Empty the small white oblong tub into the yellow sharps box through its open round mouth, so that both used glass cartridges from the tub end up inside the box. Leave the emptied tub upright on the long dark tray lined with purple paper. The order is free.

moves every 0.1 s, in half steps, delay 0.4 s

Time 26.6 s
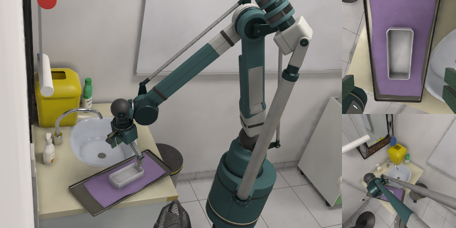C534 R499793584519597518429501571164e596616593

done
